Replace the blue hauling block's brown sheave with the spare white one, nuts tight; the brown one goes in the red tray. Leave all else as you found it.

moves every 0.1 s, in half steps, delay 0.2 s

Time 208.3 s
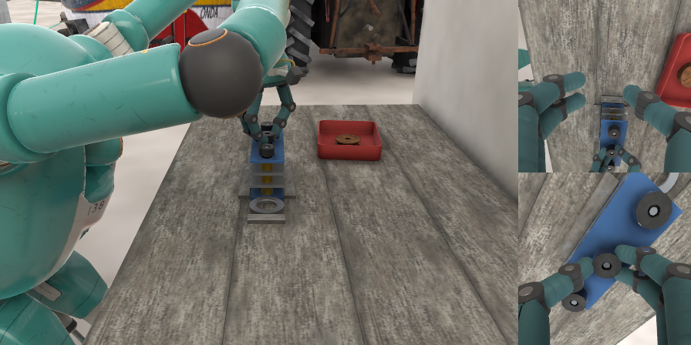C524 R500567447500600500405500468018t500482645i512517646m488516646e486523375 L495543500500600500600500498036t500527645i512474646m488474646e459505562

R501498498499620502500t500509497i500493498m500492498
R500498497500620500500
R498500499500620500500e493478496
R498500499499620502500m500492497
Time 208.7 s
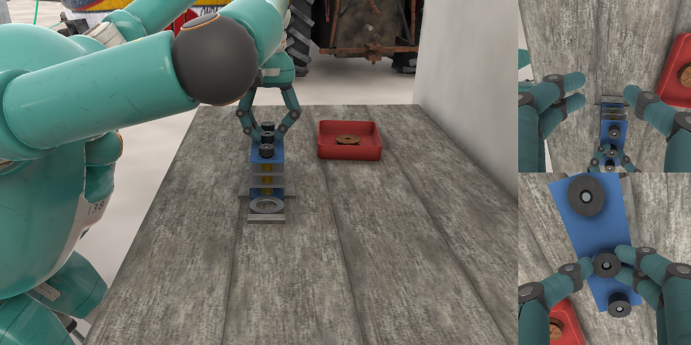C524 R500567447500600500410500544018t500482645i512517646m488516646e485519374 L495543500500600500600500498036t500527645i512474646m488474646e459505562

R498500499499620502500
R498500499500620500500e491478495
R497500500500620500500
R497500500500620503500e490474499
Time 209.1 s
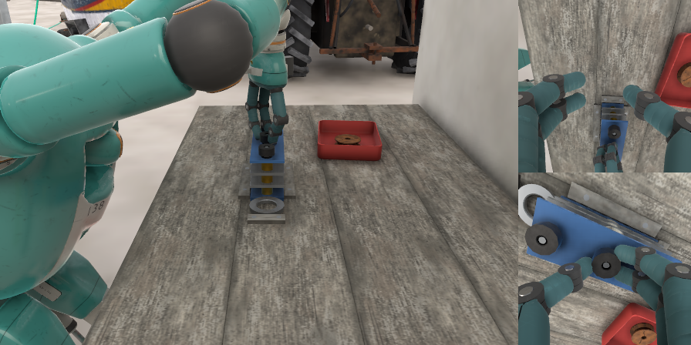C524 R500568446500600500477500597018t500482645i512517646m488516646e483515373 L495543500500600500600500498036t500527645i512474646m488474646e459505562

R497500500500620503500t500510496i500493497
R497500500500620500500t500512496i500491497m500491497
R496500502500620500500t500510497i500493498m500493498e490476505
R496498502500620500500
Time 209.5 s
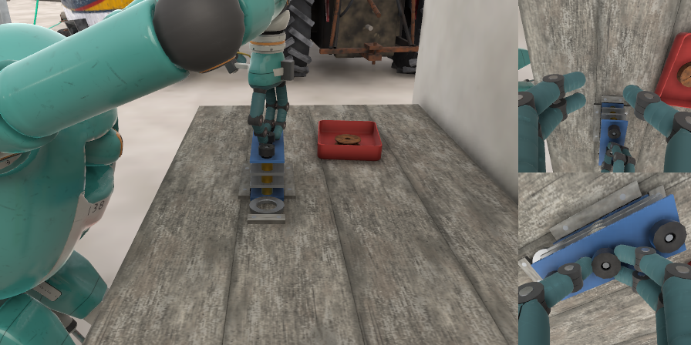C524 R500568446500600500561500579017t500482645i512517646m488516646e481510373 L495543500500600500600500498036t500527645i512474646m488474646e459505562

R497500503499620502500t500511496i500492497m500491497
R497500503500620503500t500512495i500490496m500489496e488472508
R499500504500620500500t500514494i500489495m500488495
R498500506500622500500i500489496
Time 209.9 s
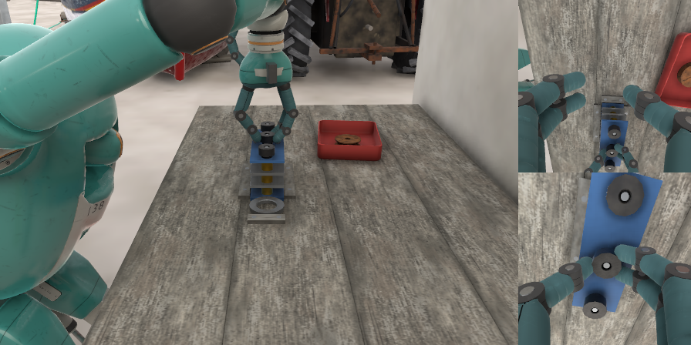C524 R499568446500600500600500502017t500482645i512517646m488516647e479504374 L495543500500600500600500498036t500527645i512474646m488474646e459505562

R499500504500622500500e487474510
R499498504500620500500t500513495
R500498506500620500500e483470514
R500500506502612501500t500510496i500491497m500491497
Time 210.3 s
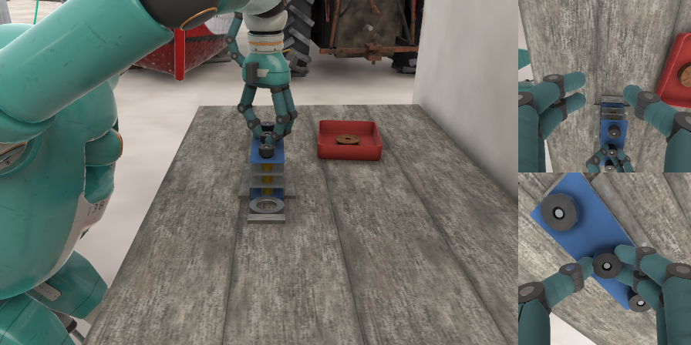C524 R499568447500600500555500417017t500483645i512517646m488516646e476499376 L495543500500600500600500498036t500527645i512474646m488474646e459505562

R499498504502566501500t500503499i500497499m500497499
R500498503500512500500t500499500i500501500m500501500
R499500502500452500500t500497500i500501500m500501500e505508497
R500500500500408500500t500496500i500502500m500502500
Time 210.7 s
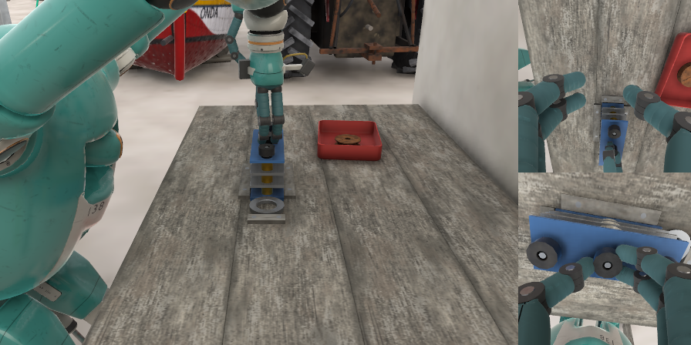C524 R500568447500600500520500402019t500482645i512519646m488518647e474495378 L495543500500600500600500498036t500527645i512474646m488474646e459505562

R501500498501388498500t500496500i500502500m500503500
R503500500501384498500e515526489
R501500498500386500500m500501499
R500500497500388500500m500502499
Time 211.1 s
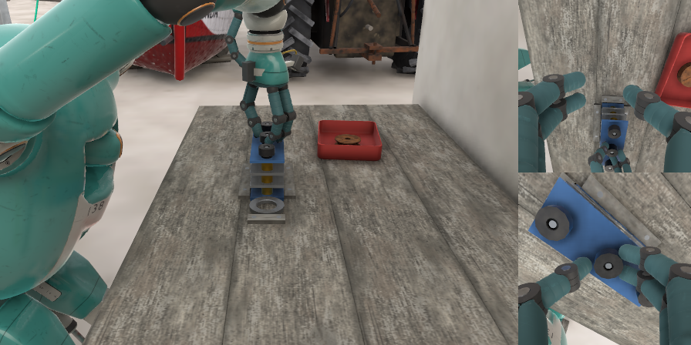C524 R499568447500600500581500441027t500478645i512522647m488521647e477500376 L495543500500600500600500498036t500527645i512474646m488474646e459505562

R500502497501388498500e512526492
R501500498501386498500t500499500m500501500
R501500498500386500500i500501500e510522498
R501500498500388500500t500498501
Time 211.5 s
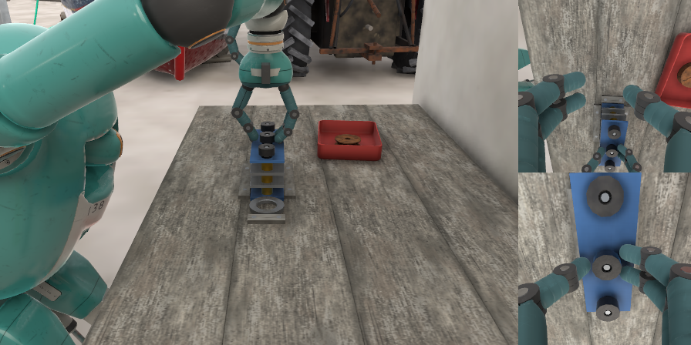C524 R499568447500600500598500521028t500477645i512522647m488523646e479506374 L495543500500600500600500498036t500527645i512474646m488474646e459505562

R500500500500388500500
R501500498501386498500e508520497
R501500498501388498500
R501500498500388497500
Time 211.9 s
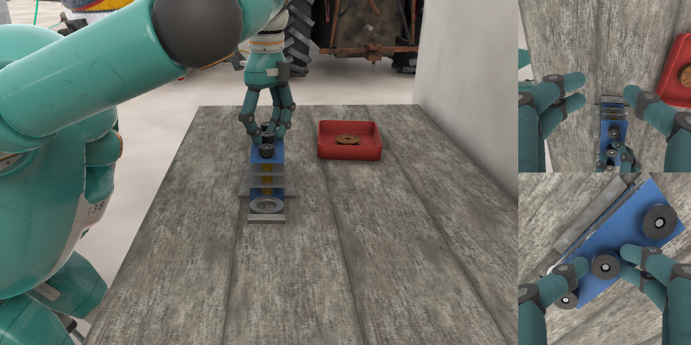C524 R500568446500600500550500587030t500476646i512523647m488523646e482511374 L495543500500600500600500498036t500527645i512474646m488474646e459505562

R502502501500388500500e509520505
R502502501500388500500
R500500500501388498500
R501500498501386498500e506518500
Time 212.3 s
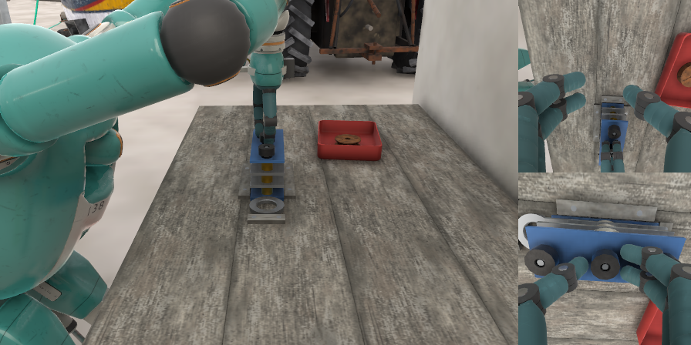C524 R500568447500600500470500595031t500475646i512523647m488523646e483515374 L495543500500600500600500498036t500527645i512474646m488474646e459505562

R503500500500386500500
R502500501498386499500t500505500i500496500m500497501
R499500502501388498500i500495500m500496501e506516505
R499500502501394498500t500506500i500495500m500496500
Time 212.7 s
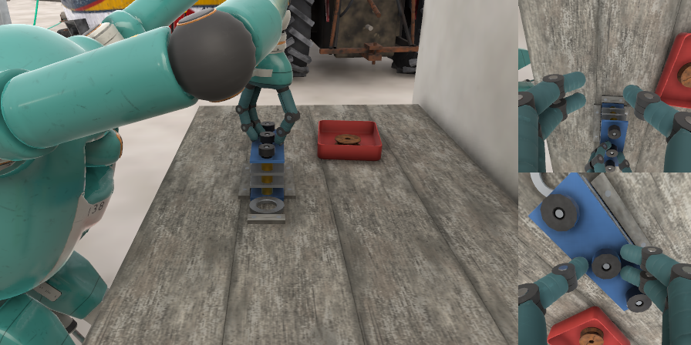C524 R500568447500600500409500541029t500476646i512522647m488523646e485520374 L495543500500600500600500498036t500527645i512474646m488474646e459505562

R502500501500430500500t500502500i500495500m500495500
R502500501500476500500t500505498i500498499m500497499
R501500498500540500500t500510496i500493497m500493497e497490497
R501500498500592500500t500515493i500488495m500490495
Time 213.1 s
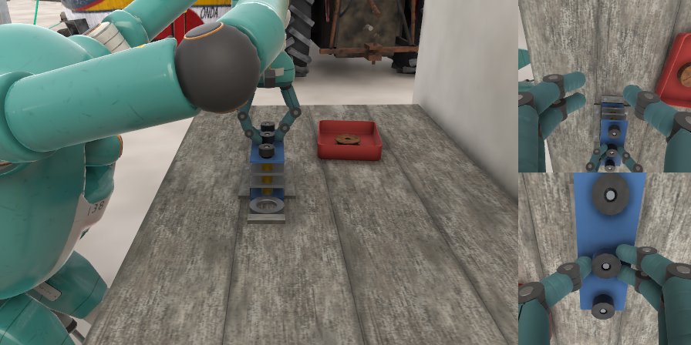C524 R500568447500600500400500491021t500480646i512519647m488518647e486522374 L495543500500600500600500498036t500527645i512474646m488474646e459505562

R500500497499614502500m500490496e492478493
R498498499499618502500t500510497i500491497m500493498
R498498499500620500500
R498498499500620500500t500511496i500490497m500492498e493480496
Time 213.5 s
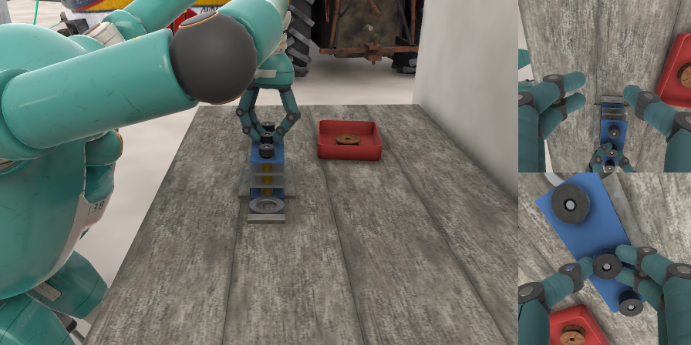C524 R500568446500600500422500562018t500482645i512518646m488517646e484518374 L495543500500600500600500498036t500527645i512474646m488474646e459505562

R497498500499620502500t500510496i500491497m500494498
R497500500499620502500e492476501
R497500500500620500500
R497498500500620500500e490474502
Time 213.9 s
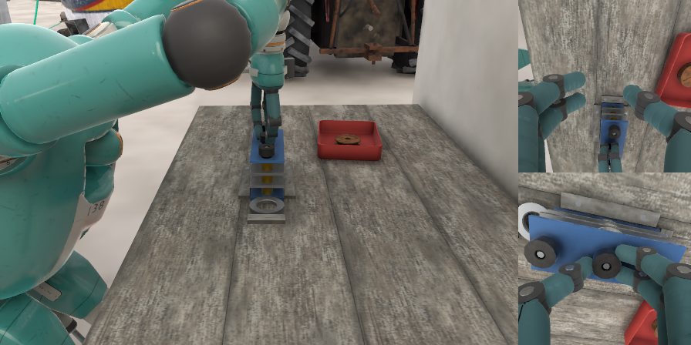C524 R500568446500600500510500600018t500482645i512518646m488516646e483514373 L495543500500600500600500498036t500527645i512474646m488474646e459505562

R496498502499620502500
R497498503502620501500
R497498503500618500500t500512496i500490497m500492498e489474504
R497498503500610500500t500513495i500488496m500491497
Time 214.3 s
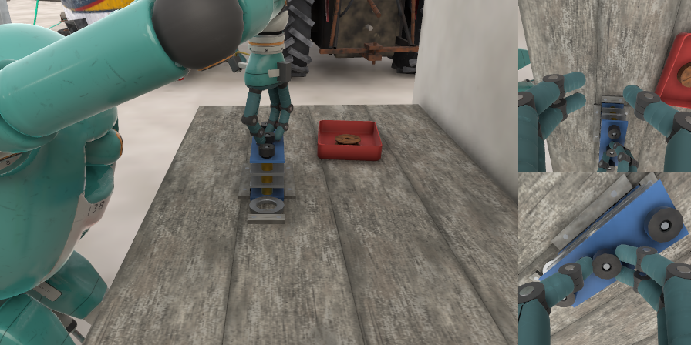C524 R500568446500600500583500555018t500482645i512518646m488517646e481509374 L495543500500600500600500498036t500527645i512474646m488474646e459505562

R497498503500570500500t500512496i500489497m500492498
R499498502502528501500t500511496i500490497m500493498
Rt500512495i500489496m500492497
Rt500514494i500487495m500490496
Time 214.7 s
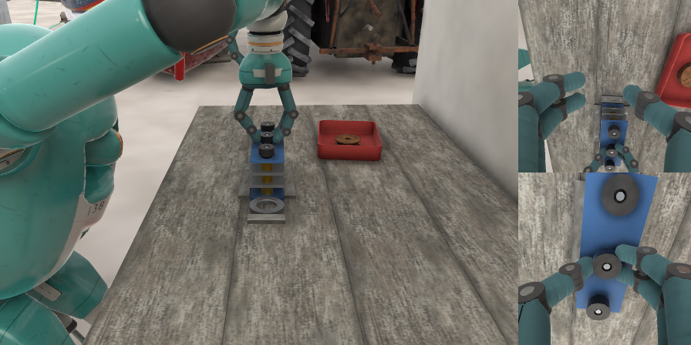C524 R499568446500600500599500515018t500482645i512518647m488517646e479506374 L495543500500600500600500498036t500527645i512474646m488474646e459505562

Rt500518492i500484494m500486495
R499500502500500500500t500529485i500475489m500478491
R500500500500506500500t500533480i500471486m500474488
R500498500500528500500t500534480i500471486m500474488
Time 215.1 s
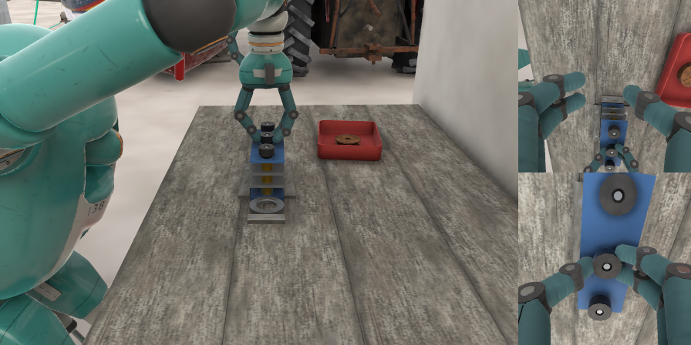C524 R499568446500600500599500515017t500483645i512518646m488516646e479506374 L495543500500600500600500498036t500527645i512474646m488474646e459505562

R499498502500550500500e492482503
R499498502500560500500i500471485
R499498502500558500500
R499498502499536502500
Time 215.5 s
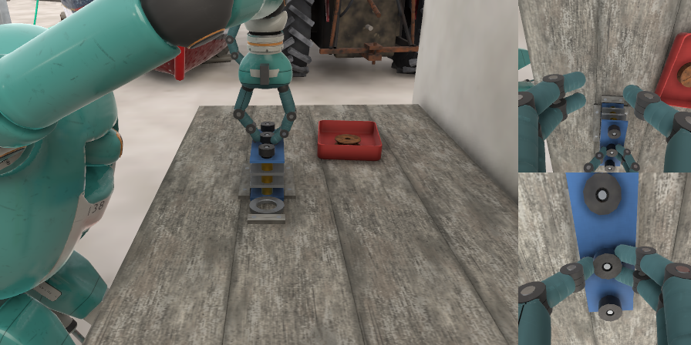C524 R499568446500600500599500485016t500484645i512518646m488516646e478504374 L495543500500600500600500498036t500527645i512474646m488474646e459505562

R500498500499514502500
hold
hold
hold
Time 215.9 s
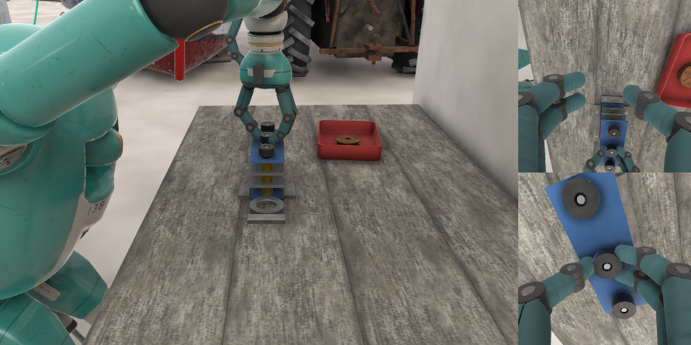C524 R499568446500600500595500470016t500484645i512518646m488516646e478503375 L495543500500600500600500498036t500527645i512474646m488474646e459505562

hold
hold
R497498500
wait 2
Rt500518492i500484494m500486495
Rt500501500i500499500m500499500
Rt500499500i500501500m500501500
R498496499t500497500i500502500m500502500
R500484500t500497499i500503499m500503499
R500466497500494500500t500493500i500506500m500506500
R495438485501464498500t500493500i500506500m500506500
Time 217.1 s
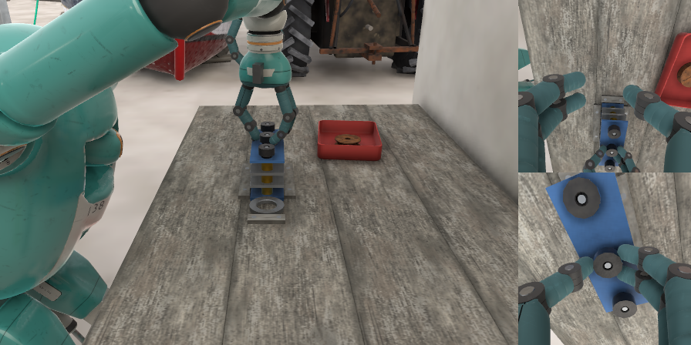C524 R499566446500600500595500469023t500480645i512521647m488519646e478502375 L495543500500600500600500498036t500527645i512474646m488474646e459505562

R489418464501430498500i500503500e481480467
R482418429500414500500t500489500i500509500m500511500e473486437
R476432403500410500500t500482500i500516500m500518500e468498414
R477444395500410500500i500515500m500516500e466506410
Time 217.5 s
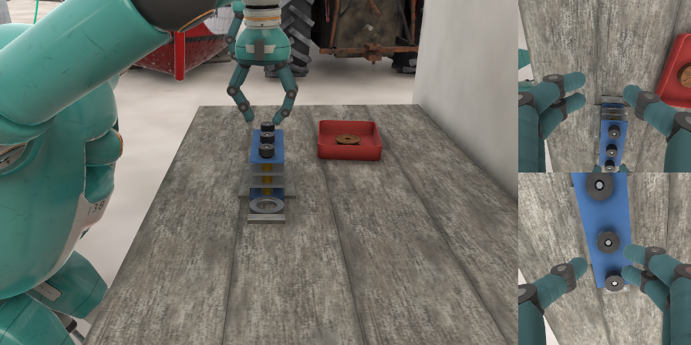C524 R498553441501600500600499503035t500474645i512526647m488525646e474499367 L495543500500600500600500498036t500527645i512474646m488474646e459505562

R476452405500410500500t500490500i500510500e467510424
R482466432497410500500e479514448
R490480457497416500500i500502500e491514471
R496490480499446502500
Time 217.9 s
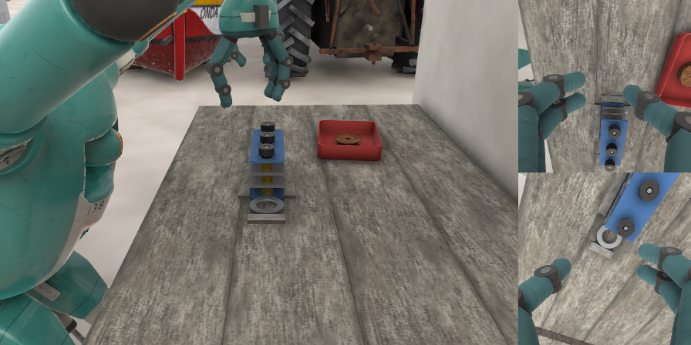C524 R492541419500600501571499571068t500457645i512542647m488542646e467501351 L495543500500600500600500498036t500527645i512474646m488474646e459505562

hold
hold
hold
hold
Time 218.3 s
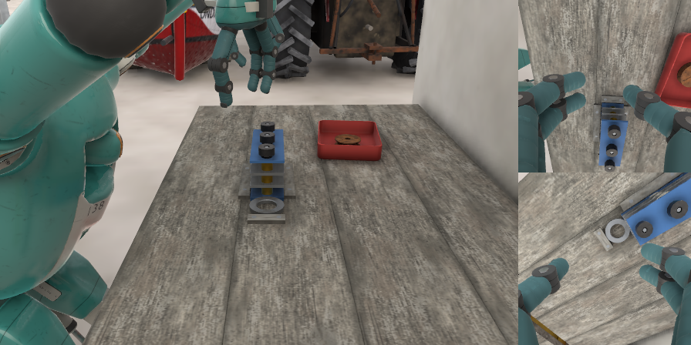C524 R491539417500600500552500585069t500456645i512542647m488542646e466502349 L495543500500600500600500498036t500527645i512474646m488474646e459505562

hold
R502502501
hold
hold
hold
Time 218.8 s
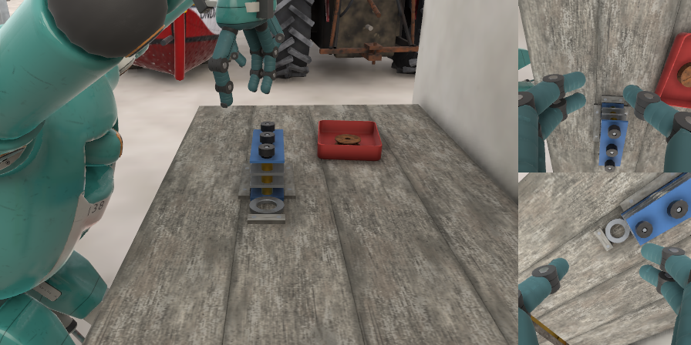C524 R491540417500600500552500585069t500456645i512542647m488542646e467502349 L495543500500600500600500498036t500527645i512474646m488474646e459505562

hold
hold
hold
hold
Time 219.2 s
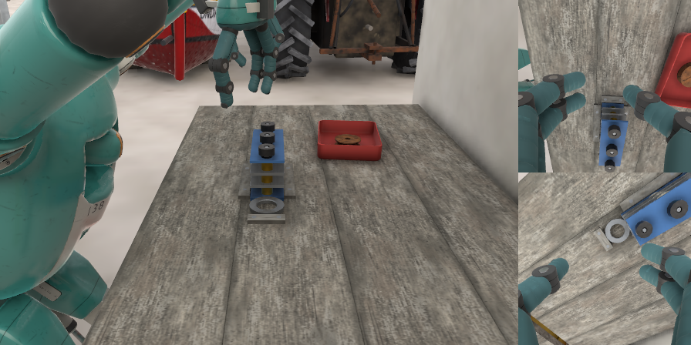C524 R491540417500600500553500585069t500456645i512542647m488542646e467502349 L495543500500600500600500498036t500527645i512474646m488474646e459505562

hold
hold
hold
hold
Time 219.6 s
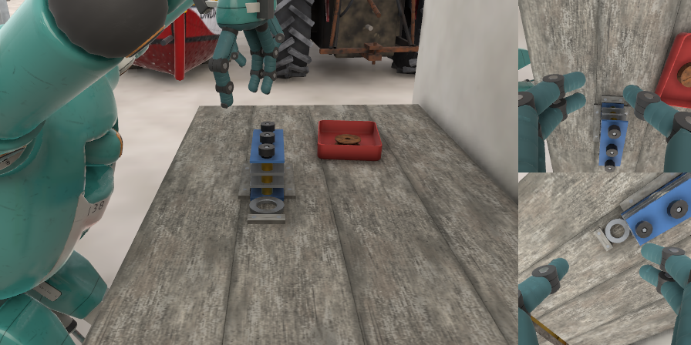C524 R491540417500600500552500585069t500456645i512542647m488542646e467502349 L495543500500600500600500498036t500527645i512474646m488474646e459505562

done
